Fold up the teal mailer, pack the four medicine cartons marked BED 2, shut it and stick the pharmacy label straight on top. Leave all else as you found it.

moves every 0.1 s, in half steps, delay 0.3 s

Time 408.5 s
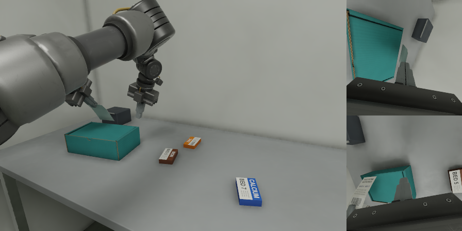C517 R460572474471593522588535467000e484493396 L419559475526570566525429566000e340498435

hold
hold
hold
hold
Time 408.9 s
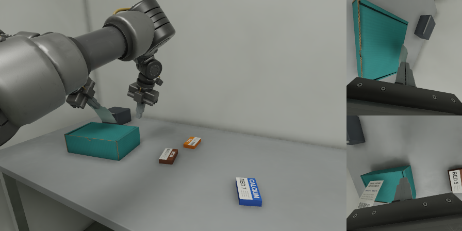C517 R460572474471593522588535467000e485493395 L422559470525571566525429566000e347493431

L500500500
hold
L500498498
hold
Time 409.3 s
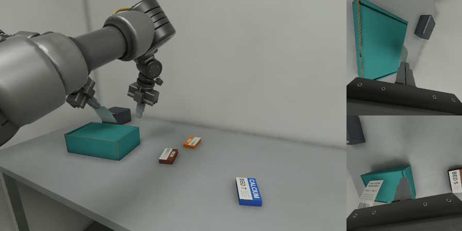C517 R460572474471593522588535467000e484493395 L422559470525571566525429566000e347493431

hold
R490502499 L500520500
R480504498 L500540498
R476504498 L497542490
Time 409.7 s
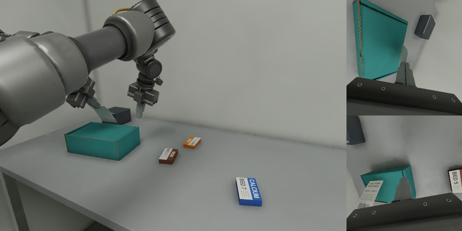C517 R460572474471593522588535467000e484493395 L422559470525571566525429566000e347493431

R476502498 L494532480
R476502498500502498500 L492528475e506500497
R470502501 L490528477e508494495
R453504510500500500500 L492526483e504500498
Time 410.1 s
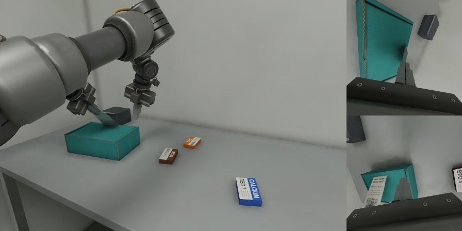C517 R456573474471593522588535467000e484494396 L422566469525571566525429566000e348497432

R434508522 L495526488e506508499
R422510527 L495526490
R420512525 L495526490
R421516519 L495524490
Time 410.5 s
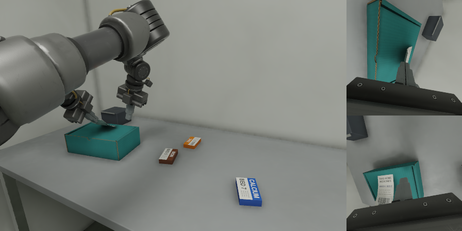C517 R448574475472593522588534467000e481494398 L420572464525571566525429566000e349498431

R427520513 L497520492
R452524506
R480526502 L500504498
R494528501
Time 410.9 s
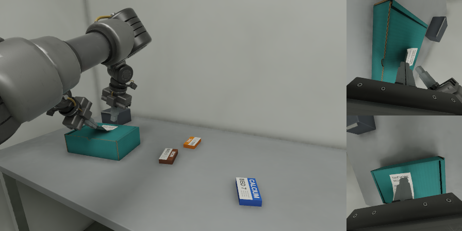C517 R431577480472594521588534467000e470497405 L419577462525571566525429566000e350500432

R494528499
R496518500
hold
hold
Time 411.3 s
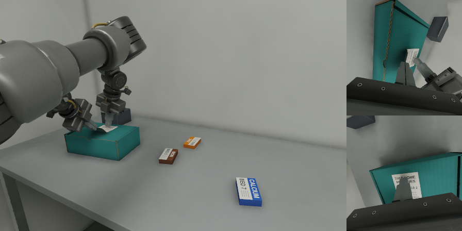C517 R426583480472594521588534467000e466501407 L419579462525571566525429566000e350502432

L500500500500500500513
hold
hold
hold
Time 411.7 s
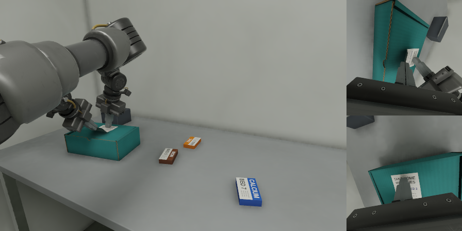C517 R426584480472594522588534467000e466502407 L419578462525571566525429566000e350502432

hold
hold
L500500498
L492500483
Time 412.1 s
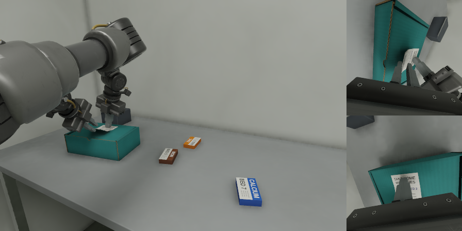C517 R426584480472594522588534467000e466502407 L419578462525570566525429566013e350502432

L487498467e505478491
L484498461e514464483
R498504500 L480496460e516456478
R498488498 L461484463e501448484
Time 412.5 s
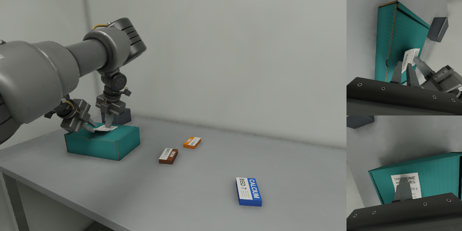C517 R426584480472594522588534467000e466502407 L418578459525571566525429566013e350501432

R495472494 L441470469e483432486
R488472473 L429464470e474426484
R481486449 L427462467e476424478
R484504453 L429462468e475424472
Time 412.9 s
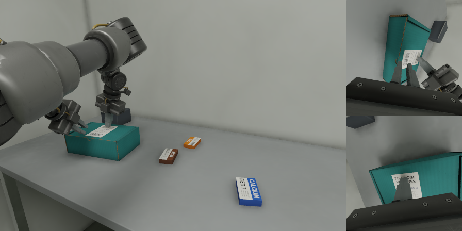C517 R426582480472594522588534467000e466501407 L412576451525570566525429566013e352492428

R491518473 L437466472e474438478
R495526488 L458480484
R498522498
R500500498
